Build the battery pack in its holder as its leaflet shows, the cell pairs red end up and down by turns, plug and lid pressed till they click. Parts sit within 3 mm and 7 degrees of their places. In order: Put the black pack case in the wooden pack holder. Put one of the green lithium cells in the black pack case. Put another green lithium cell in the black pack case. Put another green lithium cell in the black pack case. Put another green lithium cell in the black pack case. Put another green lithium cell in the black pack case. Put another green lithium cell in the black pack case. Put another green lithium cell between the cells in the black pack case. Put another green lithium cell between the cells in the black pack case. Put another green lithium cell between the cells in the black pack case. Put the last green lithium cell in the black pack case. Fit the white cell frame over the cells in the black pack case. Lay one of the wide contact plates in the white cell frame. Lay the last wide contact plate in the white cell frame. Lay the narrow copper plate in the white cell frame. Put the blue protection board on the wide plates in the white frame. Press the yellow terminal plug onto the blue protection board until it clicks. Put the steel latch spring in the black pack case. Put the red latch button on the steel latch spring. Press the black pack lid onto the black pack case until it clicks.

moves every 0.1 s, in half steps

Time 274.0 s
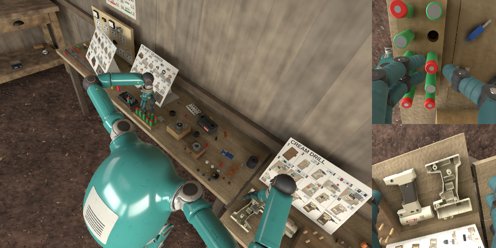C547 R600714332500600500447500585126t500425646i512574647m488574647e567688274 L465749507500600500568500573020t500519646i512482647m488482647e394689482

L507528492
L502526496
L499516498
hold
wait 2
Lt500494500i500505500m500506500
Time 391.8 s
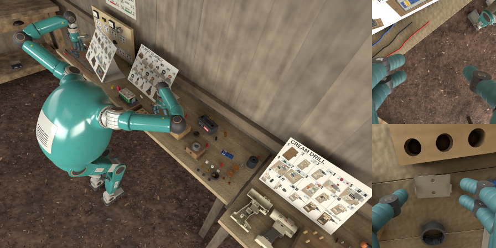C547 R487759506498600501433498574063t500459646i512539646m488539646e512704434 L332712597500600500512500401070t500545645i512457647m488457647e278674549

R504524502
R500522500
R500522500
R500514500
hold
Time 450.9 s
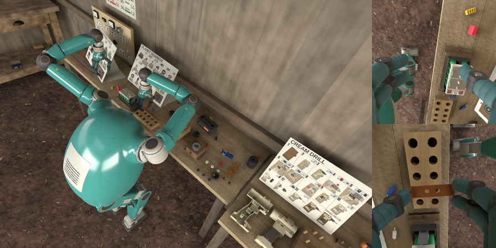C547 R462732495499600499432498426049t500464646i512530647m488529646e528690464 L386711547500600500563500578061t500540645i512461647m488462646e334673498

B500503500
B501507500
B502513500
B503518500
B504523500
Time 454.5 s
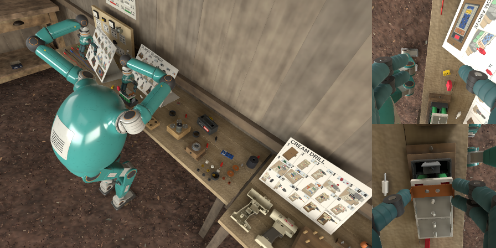C547 R430742536506600492431498427049t500464646i512530647m488529646e494694508 L353711589500600500562500578061t500540645i512461647m488462646e301673540

hold
hold
hold
R502500500
hold
R502502500
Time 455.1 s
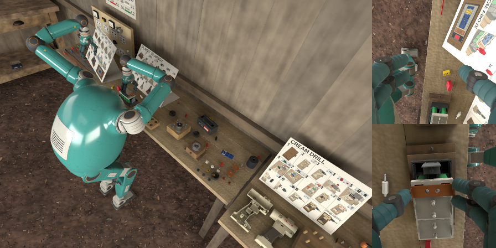C547 R430742536506600492431498427049t500464646i512530647m488529646e494695508 L353711589500600500562500578061t500540645i512461647m488462646e301673540

hold
R500506500
R500508500
R500510500
R500510500
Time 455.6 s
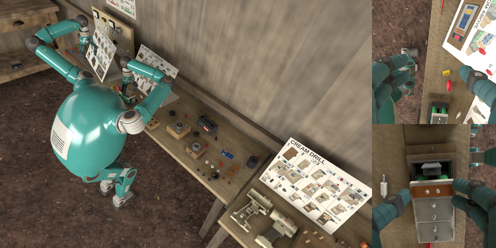C547 R431744536506600492431498427049t500464646i512530647m488529646e494696508 L353711589500600500562500578061t500540645i512461647m488462646e301673540

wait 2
R500500500
hold
Rt500504499i500497499m500498500
Rt500501500i500499500m500499500
Rt500499500i500501500m500501500
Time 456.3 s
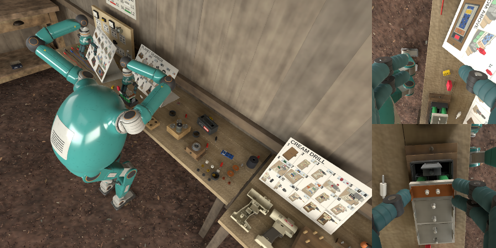C547 R430745536506600492431498427050t500463646i512530647m488530647e494696508 L353711589500600500562500578061t500540645i512461647m488462646e301673540

Rt500498500i500502500m500502500
Rt500497500i500504500m500504500
Rt500496500i500505500m500505500
Ri500507500m500507500
Rt500499500
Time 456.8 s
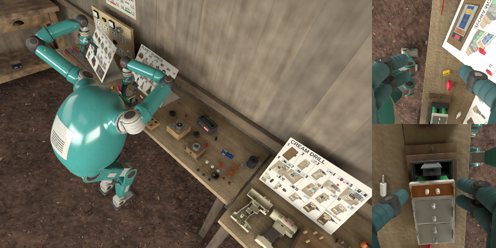C547 R430745536506600492431498427060t500459646i512537647m488536647e494696508 L353711589500600500562500578061t500540645i512461647m488462646e301673540

R500496500t500501500
R500482500
R500466502e497462492
R500462502e496448488
R500466500e495458491
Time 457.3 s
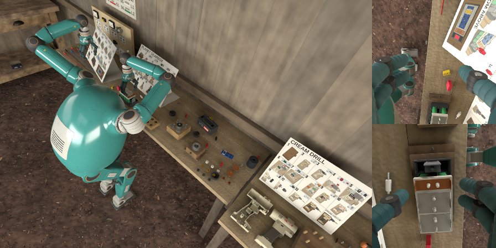C547 R430738536506600492431499427062t500460646i512539647m488538647e493689507 L353711589500600500562500578061t500540645i512461647m488462646e301673540

R500480500
hold
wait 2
Rt500498501i500502501m500502501
Rt500490502i500510502m500511502
Rt500478502i500518502m500519502
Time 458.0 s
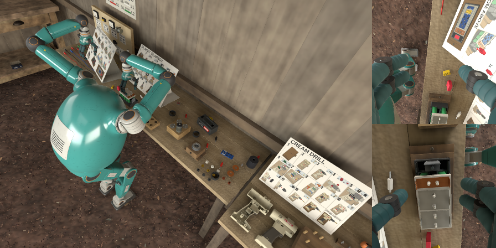C547 R431736536506600492431498427068t500456647i512542648m488542648e493687506 L353711589500600500562500578061t500540645i512461647m488462646e301673540

Rt500474501i500528500m500528500
Rt500478499i500526498m500525498
Rt500487498
Rt500492497m500507498
hold
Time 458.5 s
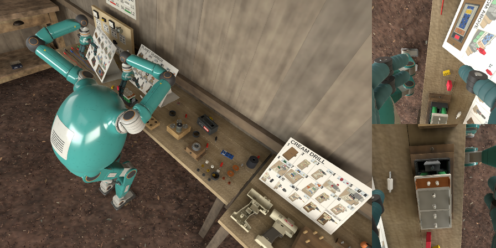C547 R431736536506600492431498427126t500427646i512573647m488573647e493687506 L353711589500600500562500578061t500540645i512461647m488462646e301673540

Rt500498499
R504486497500502500500t500508500i500492500m500492500 Lt500492500i500508500m500508500
R507462495500506500500t500513500i500488500m500488500 Lt500488500i500512500m500512500
R526448486502514500500t500512500i500489500m500488500e518456471 Lt500488500i500512500m500512500
R550446471502520500500t500509499i500490499m500489499e539442448 Lt500489500i500512500m500511500
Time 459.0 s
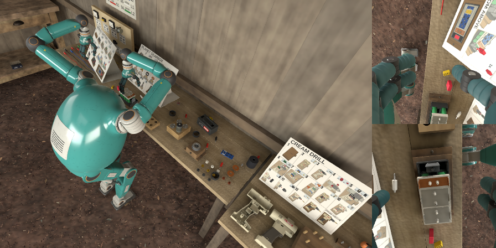C547 R433729535505600493428499431108t500437646i512562647m488562647e495682503 L353711589500600500562500578041t500529646i512471647m488472646e301673540

R573458458502520500500t500506500i500490500m500489500e560460435 Lt500496499i500503499m500502499
R586480448502520500500t500505500i500490500m500488500e571488432 Lt500497500i500503500m500502500
R591496445500520500500t500506500i500489500m500488499e575504427 Lt500498500m500501500
R593500445500520500500t500507500i500489498m500488494e574510419 Lt500496499i500504499m500504499
R593500445500520498500t500508500i500489493m500488489e568510412 Lt500499500i500501500m500499500
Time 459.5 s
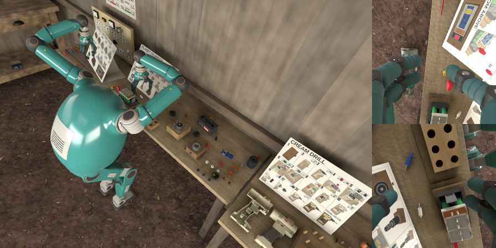C547 R456724521504600494416500446081t500447646i512546646m488543645e515678483 L353711589500600500562500578028t500523645i512477646m488477646e301673540

R591500445500520498500t500508500i500488487m500487486e560510407 Lt500497499i500503499m500502500
R591500445502518500500t500509496i500488486m500489490e553512400 Lt500500501i500501501
R591500445502518500500t500509493i500489491m500490495 Lt500499500i500501500m500501500
R594498447500520498500t500509489i500490496m500491498 Lt500501501m500501501
R594500447500520498500t500512487i500491498m500494499
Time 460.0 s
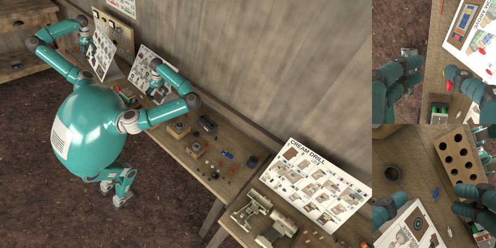C547 R482724506504600495407502463048t500461639i512528631m488525631e529682455 L353711589500600500562500578026t500521645i512479646m488478646e301673540

R592500447502520500500t500510491m500496500
R591500445502518500500t500508495i500497500m500498500e507510390
R593500445500518498500t500506499
R594500447500520498500t500505500
R592500449502520498500t500505500
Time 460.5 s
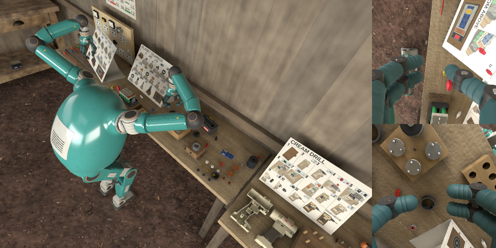C547 R507724491503600496402502481031t500474629i512522631m488522631e530686426 L353711589500600500562500578026t500522646i512479646m488479647e301673540

R594500447502520500500
R593500445502520500500
R594500447500520498500
R594498447500518498500
R594498447502518498500
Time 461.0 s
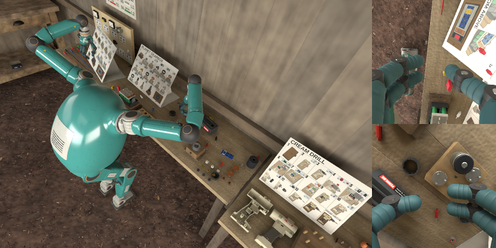C547 R533723476502600497400502499027t500477629i512522631m488522631e525688407 L353711589500600500562500578026t500522646i512479646m488479647e301673540

R593500445502520498500
R594500447502520498500
R594500447500520498500
R594500447500520498500
R594500447502520498500
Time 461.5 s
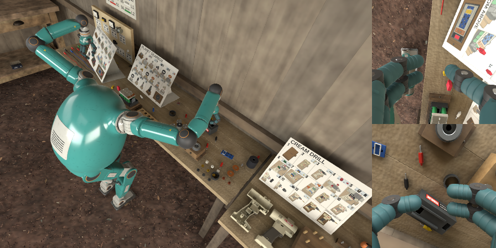C547 R559723460501600498402501518027t500477629i512522631m488522631e522689401 L353711589500600500562500578026t500522646i512479646m488479647e301673540

R595500444502518498500
R594506447500520498500
R590516449500522500500
R575540457500522500500
R551574473500520498500
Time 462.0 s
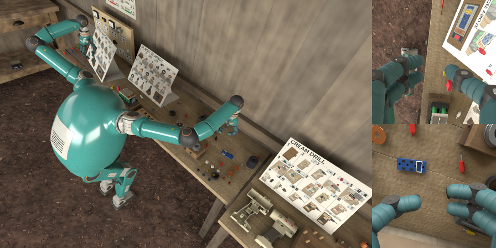C547 R583728446499600499407500537027t500477629i512522631m488522631e525691404 L353711589500600500562500578026t500522646i512479646m488479647e301673540

R532596481500520498500
R524600487502520500500
R519588489502516500500
R509568495502510498500
R504542497
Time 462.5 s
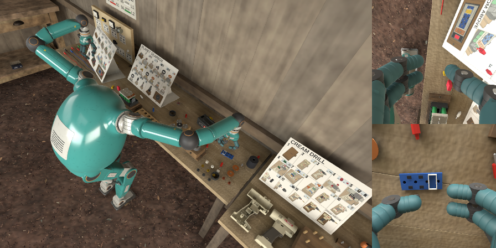C547 R589752443500600500414500551027t500477629i512522631m488522631e525695403 L353711589500600500562500578026t500522646i512479646m488479647e301673540

R502516498500502500500
R500502500
hold
hold
R503518504
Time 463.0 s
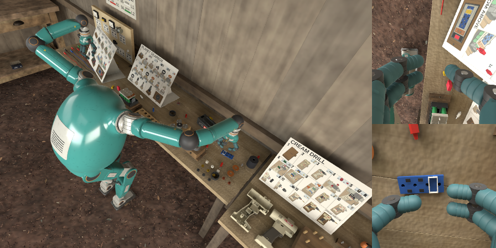C547 R589754442500600500414500552027t500477629i512522631m488522631e525695403 L353711589500600500562500578026t500522646i512479646m488479647e301673540

R505534507
R507540507
R507538505
R503532504
R500526502
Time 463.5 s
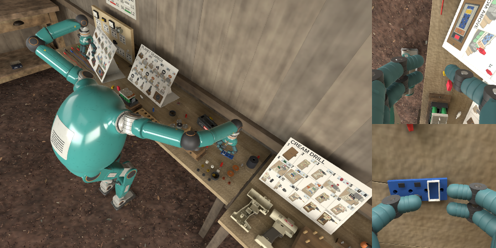C547 R591764444500600500414500552027t500477629i512522631m488522631e527698405 L353711589500600500562500578026t500522646i512479646m488479647e301673540

R500524500
R500522500
R500514500
hold
hold
hold
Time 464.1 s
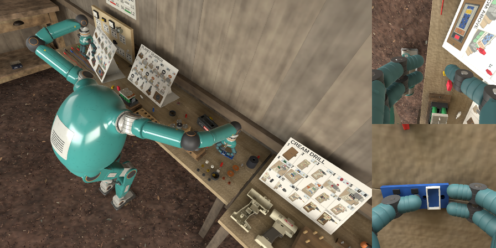C547 R591768444500600500414500552027t500477629i512522631m488522631e527699405 L353711589500600500562500578026t500522646i512479646m488479647e301673540

hold
Rt500503500i500496500m500496500
Ri500495500m500495500
Rt500504500i500495500m500495500
Rt500503500i500495500m500495500
Rt500503500i500495500m500495500
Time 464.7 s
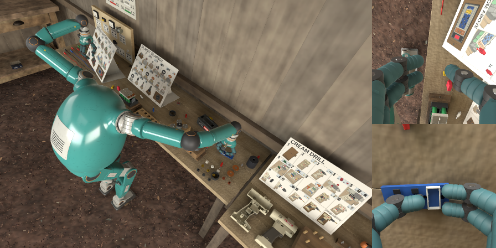C547 R591768444500600500414500552017t500482630i512516631m488515631e527699405 L353711589500600500562500578026t500522646i512479646m488479647e301673540

Rt500503500i500495500m500495500
Rt500504500i500495500m500495500
Rt500504500i500495500m500495500
Rt500504500i500495500m500495500
Rt500501499i500499499m500499499
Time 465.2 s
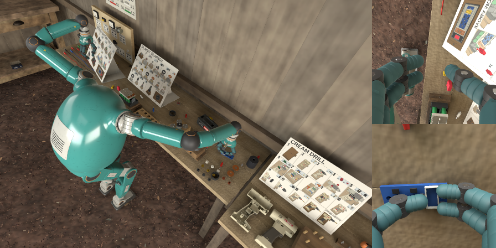C547 R591768444500600500414500552009t500484631i512511632m488511632e527699405 L353711589500600500562500578026t500522646i512479646m488479647e301673540

Rt500503497i500497497m500497497
hold
R500498500t500505497i500496498m500495498
R498476502
R496448503
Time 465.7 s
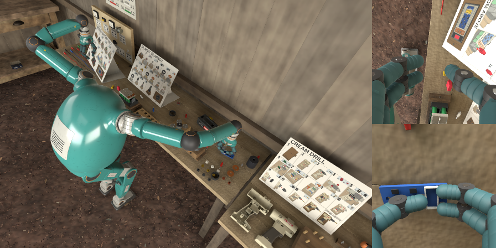C547 R590764444500600500414500552010t500484630i512511631m488511631e527699405 L353711589500600500562500578026t500522646i512479646m488479647e301673540

R491424507500502500500m500496498
R484408512
R476400515500502500500
R469404521500504500500
R448432532
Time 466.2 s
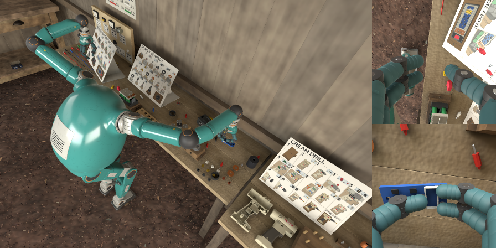C547 R584740448501600500416500554009t500484630i512511631m488510631e525693404 L353711589500600500562500578026t500522646i512479646m488479647e301673540

R427462544500502502500
R414484552500502502500
R411496555500504502500
R409500555
R409500555500502502500
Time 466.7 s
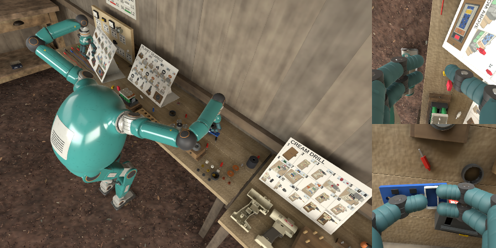C547 R560736462501600499417501556009t500484630i512511631m488510631e522690400 L353711589500600500562500578026t500522646i512479646m488479647e301673540

R409502555500502502500
R409502555502502502500
R409500555502504502500
R409500555e516502530
R409500555500502502500
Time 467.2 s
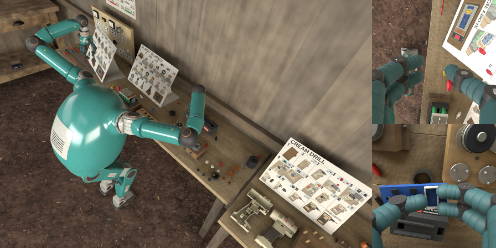C547 R535736478501600500419501558009t500484630i512511631m488510631e524691404 L353711589500600500562500578026t500522646i512479646m488479647e301673540

R409500555500502502500
R410502553
R410500553500502502500
R410498553500504502500e523504576
R411500555e520502584
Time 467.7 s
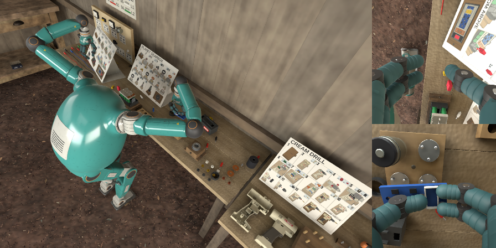C547 R510736493501600500420501560009t500484630i512511631m488510631e531693420 L353711589500600500562500578026t500522646i512479646m488479647e301673540

R411500555500502502500e515500593
R410500553500502502500
R410500553500504502500
R410502553
R411500555500502500500
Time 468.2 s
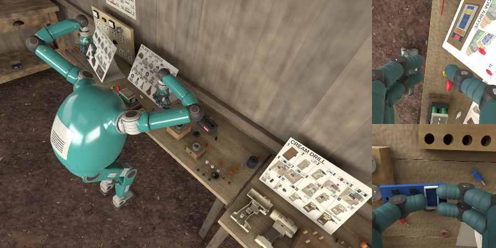C547 R486736508500600500421501562009t500484630i512511631m488510631e533693448 L353711589500600500562500578026t500522646i512479646m488479647e301673540

R411500555500502500500e475488609
R410500553500504502500
R410500553
R411500555
R411500555500502500500
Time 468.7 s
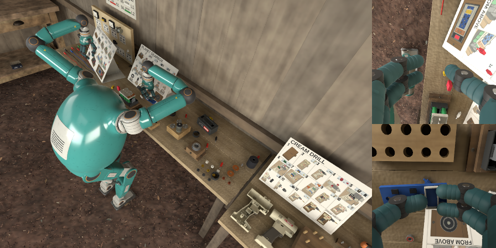C547 R461736523500600499423501564009t500484630i512511631m488510631e523691478 L353711589500600500562500578026t500522646i512479646m488479647e301673540

R413500555e437486585
R413500555502502502500e434486576
R410500553502504502500e427490573
R410500553e423490567
R411500555502502500500e416488562
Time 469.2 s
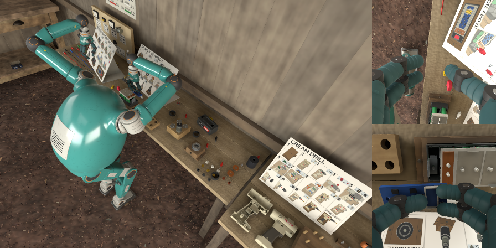C547 R436737538500600499425501566009t500484630i512511631m488510631e503687500 L353711589500600500562500578026t500522646i512479646m488479647e301673540

R411500555502502500500
R413504555
R422510549502502502500
R452524529
R481536511
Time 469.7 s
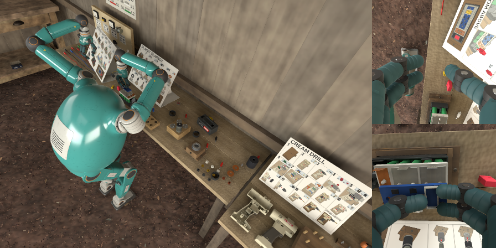C547 R417740549500600500426500567009t500484630i512511631m488510631e482688512 L353711589500600500562500578026t500522646i512479646m488479647e301673540

R496526503500502500500
hold
hold
hold
R502502500502500500500
R502506498
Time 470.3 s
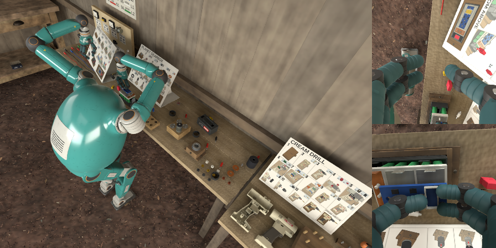C547 R417743549500600500426500568009t500484630i512511631m488510631e482690513 L353711589500600500562500578026t500522646i512479646m488479647e301673540

R500508498502500498500
R498508498
R498504498502500498500
R500502500
R502504500
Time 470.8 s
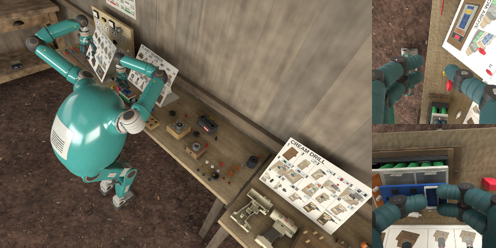C547 R417744549502600501426500568009t500484630i512511631m488510631e482690513 L353711589500600500562500578026t500522646i512479646m488479647e301673540

R500508500
R500508500
R500508500
R500506500e502496498
R500506500
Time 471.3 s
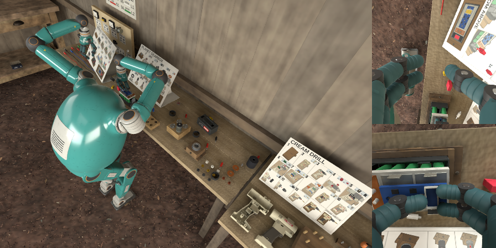C547 R417746549502600501426500568009t500484630i512511631m488510631e482690513 L353711589500600500562500578026t500522646i512479646m488479647e301673540

R500504500
hold
R500500500
hold
Rt500504498i500498499 L498500502500498500500t500498500i500502501m500502500
Rt500501500i500499500m500499500 L495502509500486500500t500496499i500501500m500503499
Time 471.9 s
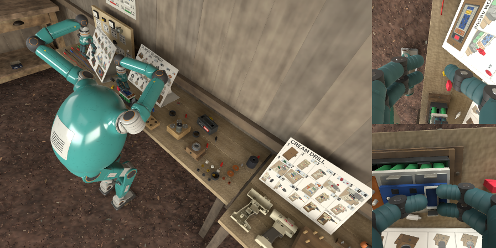C547 R417747549502600501426500568009t500484630i512511631m488510631e482690513 L353711589500600500561500579024t500521646i512480647m488480647e301673540

Rt500499500i500501500m500501500 L490504518500470500500t500498500i500501500m500502500
Rt500498500i500502500m500503500 L484508529500454500500i500501500m500501500e500504512
Rt500496500i500504500m500504500 L479510537500442500500e500506516
Rt500494500i500509500m500509500 L478510542500436500500e507492509
Rt500496500 L478510542500434502500e513484504
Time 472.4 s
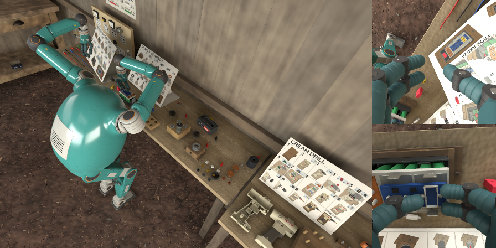C547 R417747549502600501426500568020t500479630i512516631m488517631e482690513 L348714598500600499515500599022t500520646i512481647m488481647e302673542

L478510542500432502500e513484506
R500496500t500500499 L478510542500432500500e513486508
R500474500 L476510542500434500500e513486508
R502448500t500501500 L476510542500434500500e514488512
R507422495 L478510542502432502500e514490514
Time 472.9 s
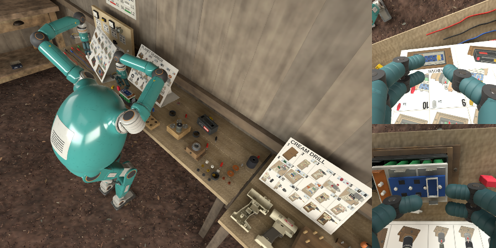C547 R417739549502600501426500568024t500479629i512520631m488520631e482687512 L341716610500600499453501588022t500520646i512481647m488481647e305669544

R512406488 L478512542500432502500
R516398484 L478510542500434500500
R520398483 L478510542500434500500
R537412477 L477510540500438502500
R559432472e545464459 L479510535500444502500
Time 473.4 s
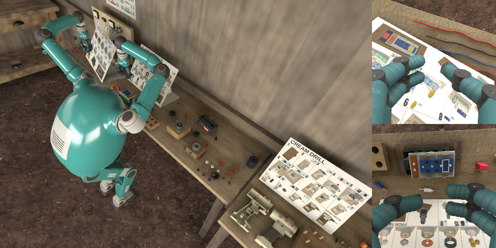C547 R425713543502600502426500567024t500479630i512520631m488520631e484675506 L334719621500600499411500545022t500520646i512481647m488481647e310667550

R580462469498500500500e563466447 L485506526502456500500
R594488465e577482441 L492502517502470500500
R600500462e583506442 L495502509500486500500
R602502462e577502433
R599500456e572494421 L500500500
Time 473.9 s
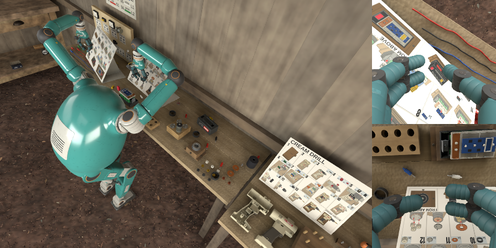C547 R451710533501600501426500567024t500479630i512520631m488520631e505671489 L333720624500600500404501527022t500520646i512481647m488481647e312667553

R592498447498500500500e568502420
R584500438e564512420
R581500432e559516415
R581500430e552516410
R579500428e546518407
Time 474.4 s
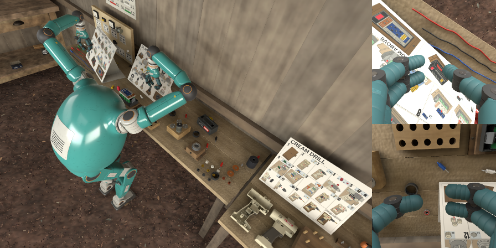C547 R474710515501600501426500567024t500479630i512520631m488520631e522674466 L333720624500600500404500527022t500520646i512481647m488481647e312667553

R579500428e537520406
R579500428e531522401
R579500428e522522398
R579498428e514522397
R577498431498500500500e504518400
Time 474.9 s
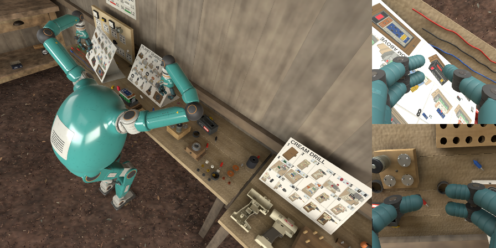C547 R496710495501600501426500567024t500479630i512520631m488520631e529680437 L333720624500600500404500527022t500520646i512481647m488481647e312667553

R577500431
R577500427
R574500423
R563498416
R550500408
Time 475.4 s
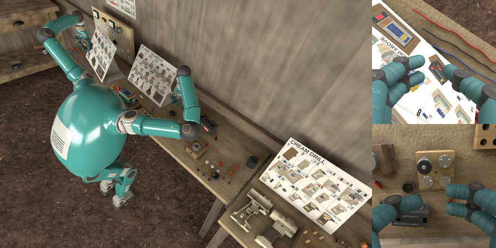C547 R515710473500600501426500567024t500479630i512520631m488520631e525685410 L333720624500600500404500527022t500520646i512481647m488481647e312667553

R535500400
R526500397
R524498398
R524500398
R524500398e421504424
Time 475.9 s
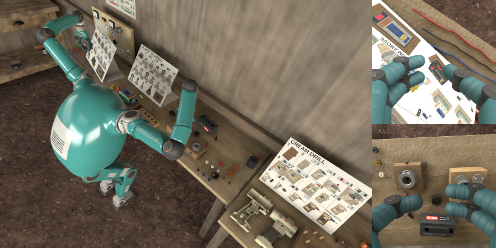C547 R523710445500600500426500567024t500479630i512520631m488520631e508687383 L333720624500600500404500527022t500520646i512481647m488481647e312667553

R523502404e420498436
R518508427e433492457
R514516454e450490473
R507512479e472492488
R503504494
